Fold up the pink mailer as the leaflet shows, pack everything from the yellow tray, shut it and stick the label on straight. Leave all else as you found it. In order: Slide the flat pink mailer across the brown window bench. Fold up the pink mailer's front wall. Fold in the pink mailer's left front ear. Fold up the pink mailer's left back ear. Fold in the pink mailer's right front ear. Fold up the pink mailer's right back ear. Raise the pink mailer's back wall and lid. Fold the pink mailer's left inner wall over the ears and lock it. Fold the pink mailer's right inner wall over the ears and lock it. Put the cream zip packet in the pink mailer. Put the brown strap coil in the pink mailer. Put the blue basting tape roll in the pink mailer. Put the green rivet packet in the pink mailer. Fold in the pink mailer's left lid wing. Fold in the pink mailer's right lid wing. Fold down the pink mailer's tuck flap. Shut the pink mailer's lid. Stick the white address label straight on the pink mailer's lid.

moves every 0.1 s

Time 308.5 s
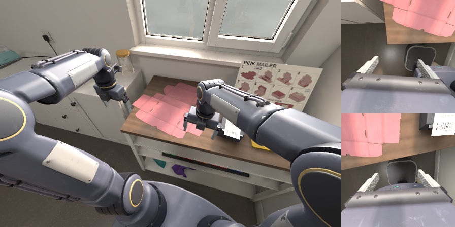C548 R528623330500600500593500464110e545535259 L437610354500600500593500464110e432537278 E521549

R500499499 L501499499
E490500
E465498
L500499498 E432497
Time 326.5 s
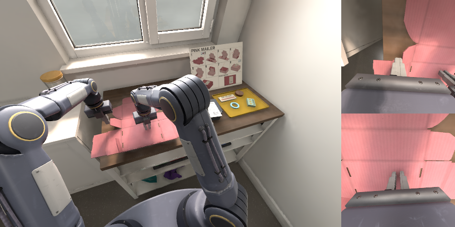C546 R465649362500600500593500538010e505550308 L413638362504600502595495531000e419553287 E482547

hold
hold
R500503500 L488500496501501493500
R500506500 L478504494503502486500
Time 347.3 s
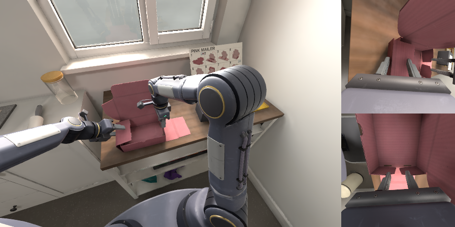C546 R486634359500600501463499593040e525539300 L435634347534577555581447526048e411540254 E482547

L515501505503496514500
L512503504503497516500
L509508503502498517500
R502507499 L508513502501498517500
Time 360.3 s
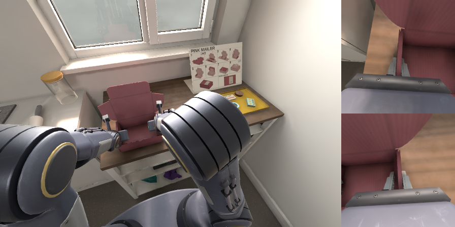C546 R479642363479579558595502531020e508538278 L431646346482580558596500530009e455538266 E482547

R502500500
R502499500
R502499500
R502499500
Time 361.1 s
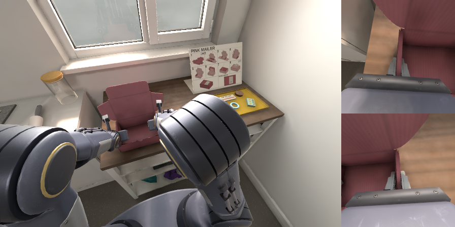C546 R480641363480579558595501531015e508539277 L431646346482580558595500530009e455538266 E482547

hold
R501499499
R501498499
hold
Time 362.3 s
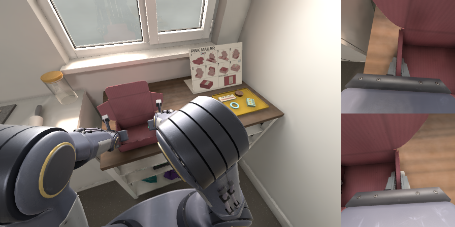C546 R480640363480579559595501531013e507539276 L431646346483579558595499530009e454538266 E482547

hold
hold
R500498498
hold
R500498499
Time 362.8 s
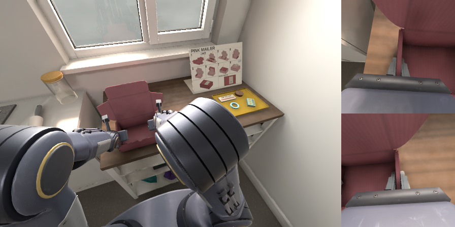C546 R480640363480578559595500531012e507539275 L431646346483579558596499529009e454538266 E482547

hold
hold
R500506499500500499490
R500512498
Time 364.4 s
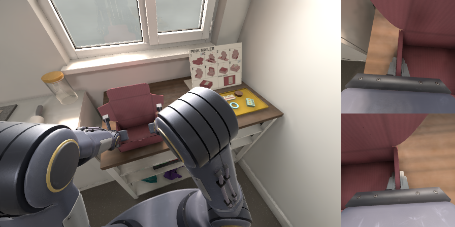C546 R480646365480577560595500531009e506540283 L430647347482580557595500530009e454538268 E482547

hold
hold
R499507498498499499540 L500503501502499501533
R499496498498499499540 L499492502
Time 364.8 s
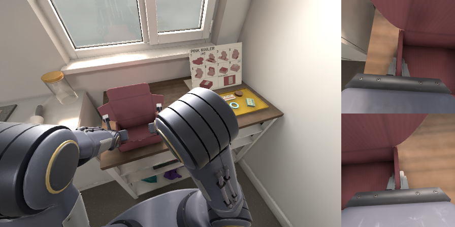C546 R480645364481578559595500531009e506540281 L430646346481580556595501531010e455538267 E482547

R499484498500499500540 L499480503
R500474498499499500540 L500470502503499500500e495491479
R501464499494499498535 L502463496498500499500e480488470
R505456501489499496500 L500456492494502498500e464488464
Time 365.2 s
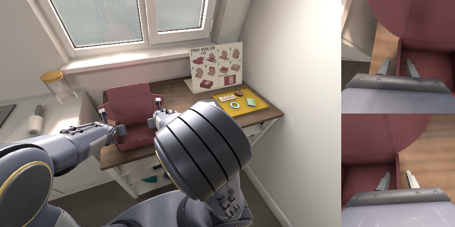C546 R480635363481581556595500532049e506539271 L430635346482581556595500531042e451535256 E482547

R520460503488495494500 L491462489494507496500
R536473506489491493500 L483475487497513495500
R547484508491489494500 L479486487500516495500
R551490508493488494500e535492519 L479491488501517495500
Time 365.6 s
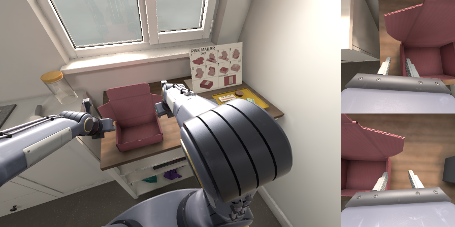C546 R493622366484590540590497543058e517535273 L425623341496584554599495515042e428534242 E482547

R552493508494487494500e532494519 L478494487502517496500
R551493508493487494500e530496519 L478495488503517496500
R552493508493487494500e527498519 L479495487502517496500
R553492509494487494500 L478495487502517496500
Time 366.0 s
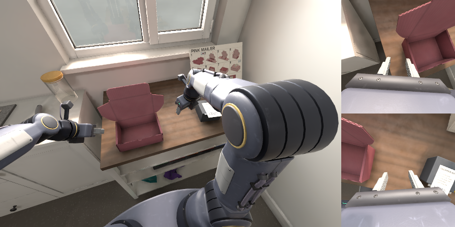C546 R516619370485595528580495560058e531534281 L415621336516582554599488490042e418536236 E482547

R551492508494487494500 L478494488502517496500
R550492508493487493500 L478495488502517496500
R551492508493487493500 L479495487502518495500
R551493508494488494500e504506524 L478494486503517495500
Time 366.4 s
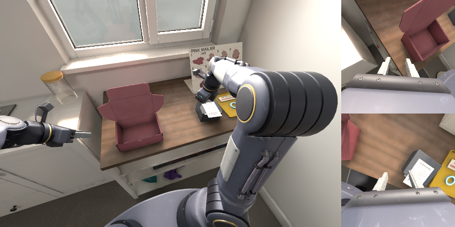C546 R538615374490598515565495575058e538535290 L405618331535579550592482465042e417537239 E482547

R553492508494487494500e501508526 L477494486503517496500
R552492509493487494500 L478495486502517496500
R553492509493487494500 L478495486502518496500
R550492508494488494500 L477495485502518495500
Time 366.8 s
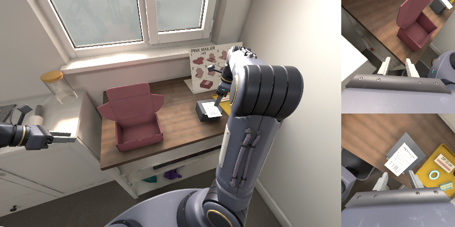C546 R561612378497600504549498587058e539539302 L395616325552574542578478442042e414538249 E482547

R530495504497493496500 L478494485502517495500
R510499501 L478494485502517495500
R501500499 L477494484502517495500
R500500499500500500500 L478495486501516496500
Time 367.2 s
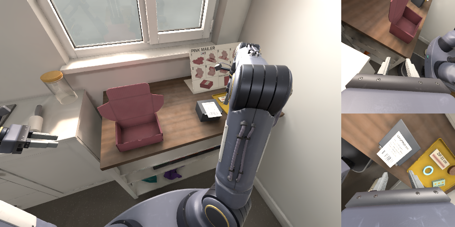C546 R568611379500600501544499590058e541541306 L385613318567569529559475423042e406544260 E482547

L487497491501510498500e490511517
hold
hold
hold
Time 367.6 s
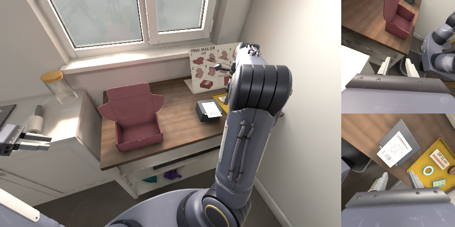C546 R569611379500600500544500590058e541541306 L381612316570567523552475418042e404547265 E482547

B500499501
B500492503
B499480508
L502499500500500500500 B498466514
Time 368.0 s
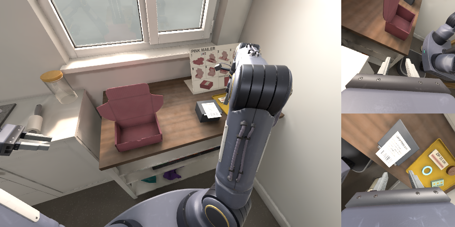C546 R569611379500600501544499590058e542541306 L382613316570567524552475418042e405547265 E482547

B498454518
B498445521
B498441523
B498441524
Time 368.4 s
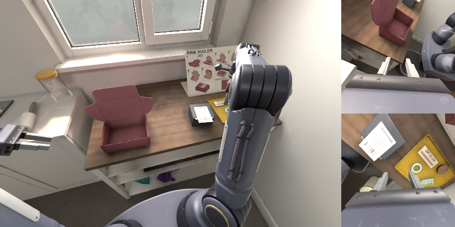C546 R569611379500600500544500590058e541541306 L381612316570567523552475418042e404547265 E482547

R499499499 B498444523
B498451519
B498463514
B499476510
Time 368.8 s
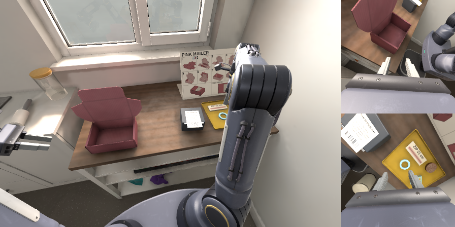C546 R568611379500600500544500590058e540541306 L381612316570567523552475418042e403547265 E482547

B500490505
hold
L499500498
hold
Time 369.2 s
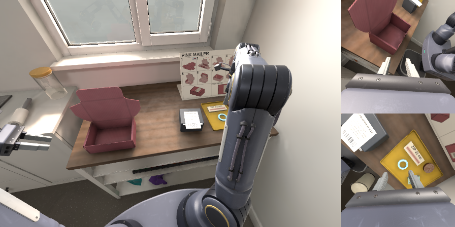C546 R568611379500600500544500590058e541541306 L381613316570567524552475418042e404547265 E482547

hold
hold
hold
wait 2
R500502500499499500500
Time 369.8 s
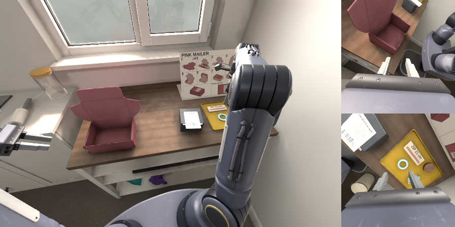C546 R568611379500600500544500590058e541541306 L381612316570567524552475418042e404547265 E482547

R499504502499497499500e502503505
R499507504498495498500e504503506
R499509504498494498500e505504508
R498511505497493498500e506506510
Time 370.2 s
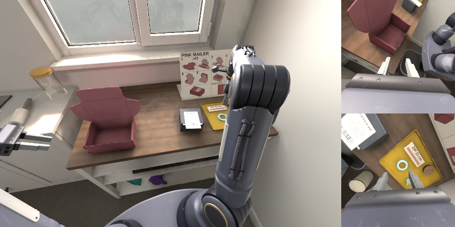C546 R568614381502600498538501593058e542542309 L381612316570567524552475418042e404547265 E482547

R498513507497492498500e508507512
R498514508497491499500e509508513
R498515509497490499500e511509514
R498516509497489499500e513510514
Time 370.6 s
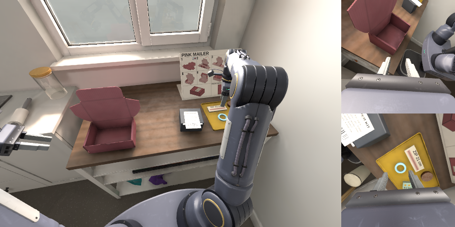C546 R567620384505600493525506597058e546545314 L381612316570567524552475418042e404547265 E482547

R499516510497489499500e515510514
R499515510498489500500e517511513
R499515511499489501500e518512512
R500514512500489501500e519513511
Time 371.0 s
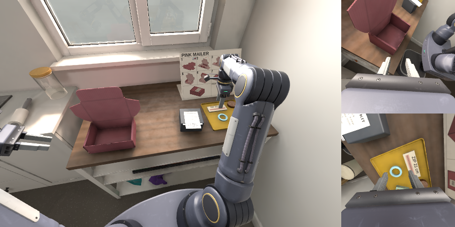C546 R566627389507599490508509599058e553550319 L381613316570567524552475418042e404547265 E482547

R501512512500490502500e520513510
R502509511501491502500e520513508
R503508511502492503500e520512506
R504505511503493503500e520511504
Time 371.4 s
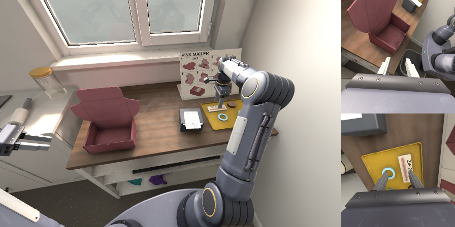C546 R567632395505600492494508599058e562555323 L381612316570567523552475418042e404547264 E482547

R505503510503494502500e519511503
R505502508503495502500e517510502
R505501507503496502500e515509501
R505499507503497502500e513508500
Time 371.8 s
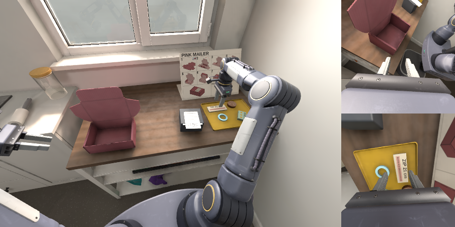C546 R569633399502600496486504599058e569560324 L381613316570567523552475418042e404547264 E482547

R505499505503497502500e511507500
R504499503e507504500
R503499502502499501500e505503500
hold
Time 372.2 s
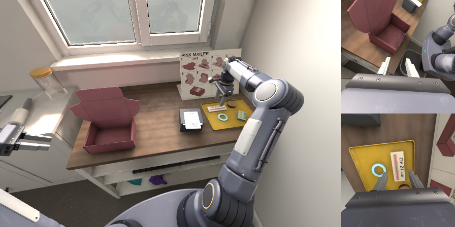C546 R570633401500600500483500599058e573562324 L381613316570567524552475418042e404547264 E482547

hold
hold
hold
R500521499
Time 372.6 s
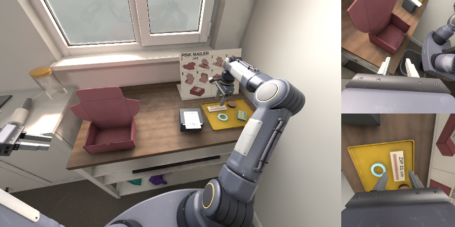C546 R571634401500600500483500599058e573561323 L381612316570567524552475418042e404547264 E482547

R500542499
R501541499
R501525499
R500510499
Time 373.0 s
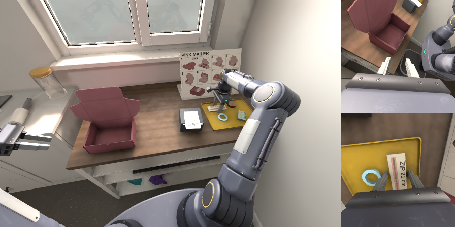C546 R571649401500600500483500599058e575565326 L381612316570567523552475418042e404547264 E482547

hold
R500499499
hold
R500499499500500500496
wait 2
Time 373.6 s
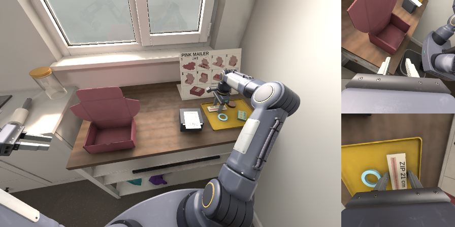C546 R571649401500600500483500599054e575566326 L381612316570567523552475418042e404547264 E482547

R500499499500500500496
hold
R500499499500500500496
hold
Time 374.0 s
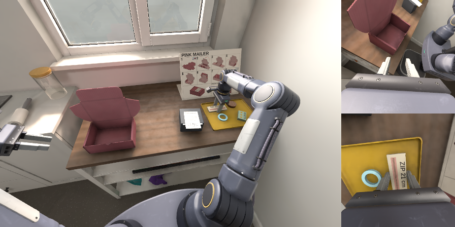C546 R571649401500600500483500599047e575566326 L381612316570567523552475418042e404547264 E482547

R500499500500500500496
hold
R500499499500500500496
hold
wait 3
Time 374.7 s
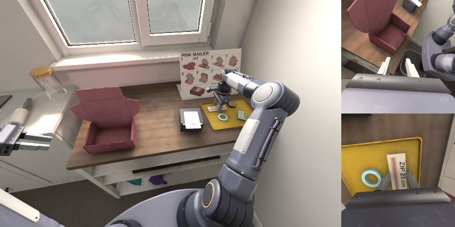C546 R571649401500600500483500599044e575566326 L381612316570567523552475418042e404547264 E482547

R500493499
R499483499
R496467497
R490455494
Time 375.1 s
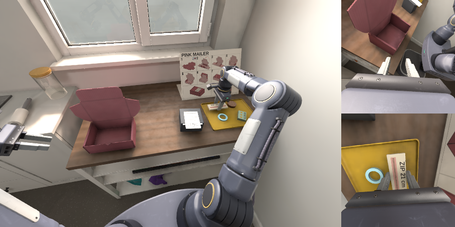C546 R570642400500600500483500599044e574563324 L381612316570567523552475418042e404547264 E482547

R478456487
R466464482
R459474477
R455482475
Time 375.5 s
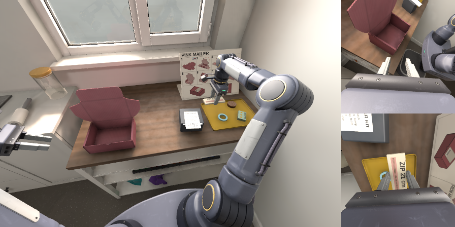C546 R557626393500600500483500599044e569554317 L381612316570567523552475418042e404547264 E482547

R454492474
R452498474
R452500474
R451500473
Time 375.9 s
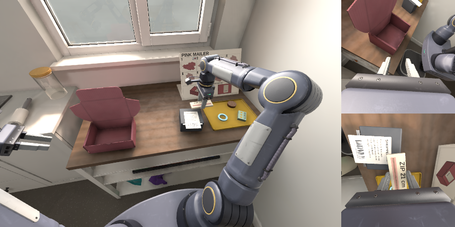C546 R536624382500600500483500599044e565548311 L381612316570567523552475418042e404547265 E482547

R453501474
R453501474
R452501473
R452500473e489499505
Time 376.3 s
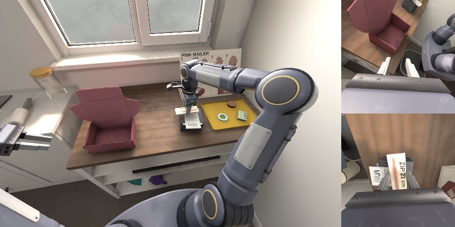C546 R515625371500600500483500599044e560546310 L381612316570567523552475418042e404547265 E482547

R452500474
R453501474
R453500474500501500500
R453500474
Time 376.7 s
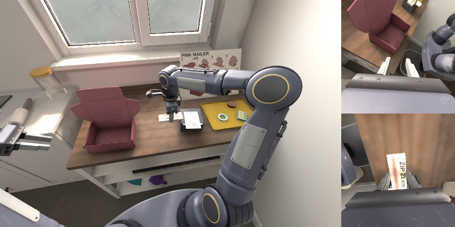C546 R494625360501600500484500599044e553546313 L381613316570567523552475418042e404547265 E482547

R453501475
R451501475
R450501478
R449502482
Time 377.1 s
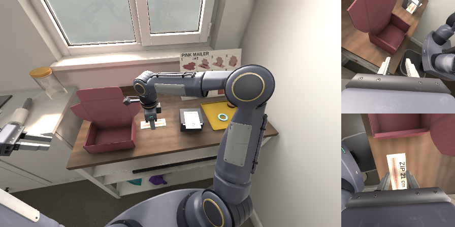C546 R473626349501600500484500599044e541547317 L382613316570567524552475418042e404547265 E482547

R448503487
R449503490
R447503491
R447503491
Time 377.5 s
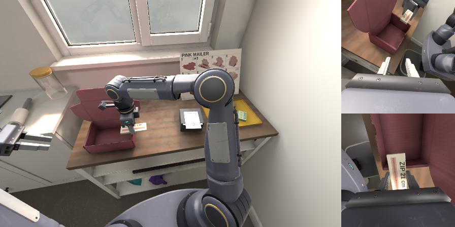C546 R450627344501600500484500599044e523552322 L382613316570567524552475418042e404547265 E482547

R446503491
R451503492
R469502494
hold
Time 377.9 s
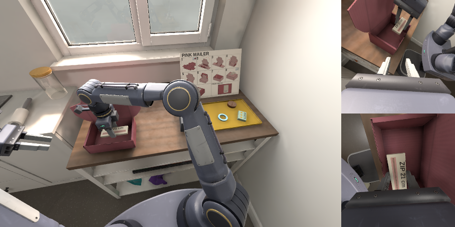C546 R430629341501600500484500599044e506560322 L382613316570567524552475418042e405547265 E482547

hold
hold
hold
hold
R502499500
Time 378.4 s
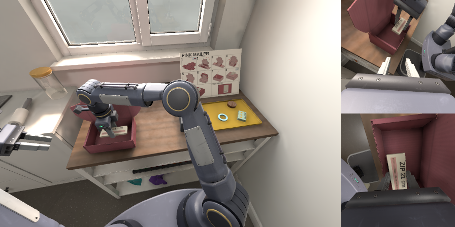C546 R430629341500600500484500599044e506559322 L382613316570567524552475418042e404547265 E482547

R502499501
hold
hold
hold
R496516497
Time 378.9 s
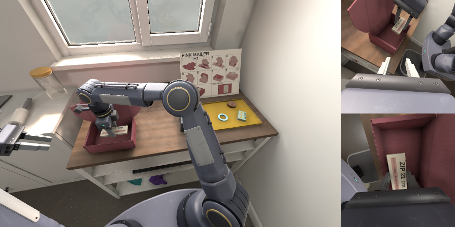C546 R431629342500600500484500599044e506560322 L382613316570567524552475418042e404547265 E482547

R491532496e489515508
R493540497
R499540499
R501529499
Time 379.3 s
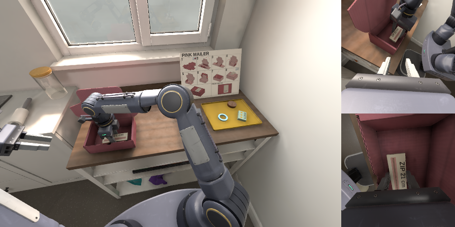C546 R428645340501600500484500599044e502565325 L382613316570567524552475418042e404547264 E482547

R501516500
R501505500
hold
hold
R501499499500500500511
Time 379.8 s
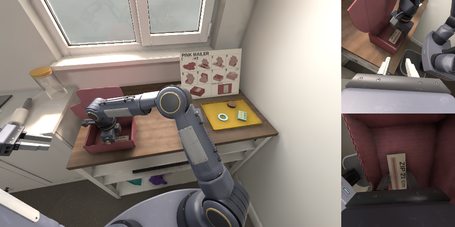C546 R428649341500600500484500599044e501567326 L382613316570567524552475418042e404547265 E482547

hold
hold
hold
hold
hold
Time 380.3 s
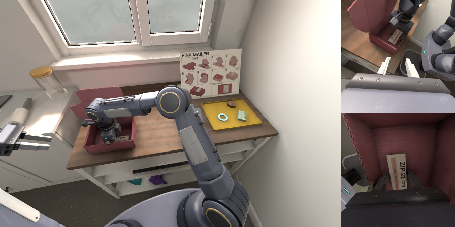C546 R428649340501600500484500599055e501567326 L382613316570567524552475418042e404547265 E482547

R501488500
R501474500
R501459499
R504451500
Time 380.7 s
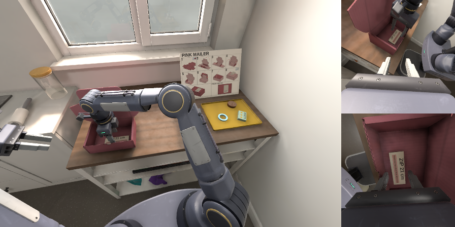C546 R428636341500600500484500599055e503563324 L382613316570567524552475418042e404547264 E482547

R518458506500502501500
R533471512500505501500
R545485512501507501500
R552493509501508501500
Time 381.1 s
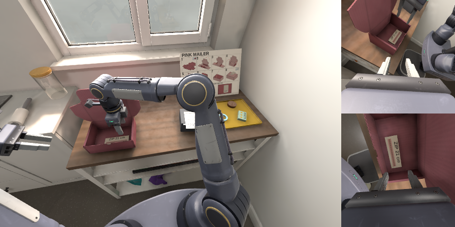C546 R443625345499600501492499600055e515555322 L382613316570567523552475418042e404547265 E482547

R554497507501508501500
R554498507501508501500
R556498507501511501500e546486488
R553499507501512501500
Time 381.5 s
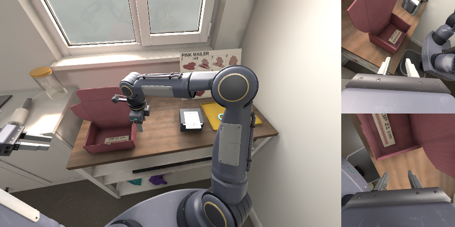C546 R466625349497600503507497600055e536547318 L382613316570567523552475418042e404547265 E482547

R541499511501511502500
R528499516501510502500
R524499520501510501500
R523500520501510501500
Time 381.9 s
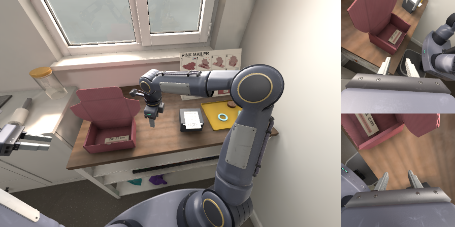C546 R479625356495600505522496597055e546545314 L381613316570567523552475418042e404547265 E482547

R523499520501509501500
R523499519501509501500
R523499519501509501500
R525499519501510501500
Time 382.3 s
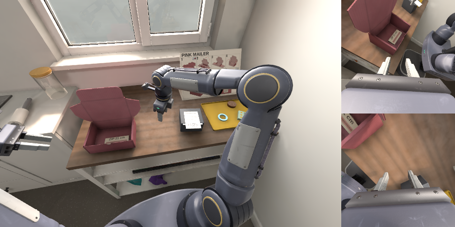C546 R489625365494600507535496593055e550545313 L381613316570567524552475418042e404547265 E482547

R534500519502513502500
R544499519502517503500
R550499519502519503500
R549499519503519503500
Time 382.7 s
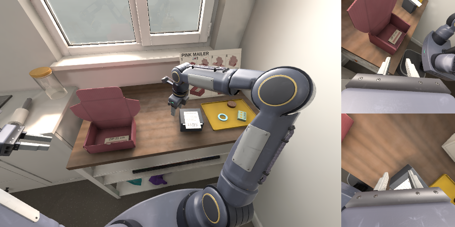C546 R507625374492599512558495581055e557544308 L381612316570567524552475418042e404547265 E482547

R549499519503519503500
R549499519502518502500
R549499520502518502500
R549500519502519503500
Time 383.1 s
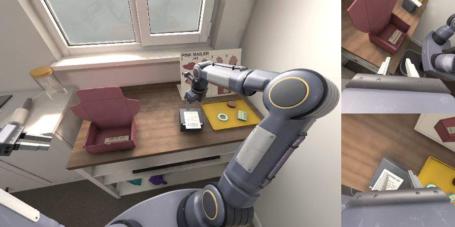C546 R528625382492598517578496562055e562543304 L381612316570567524552475418042e404547265 E482547

R549499519502518503500
R550499520502519503500
R550499520502519502500
R550500519503518502500
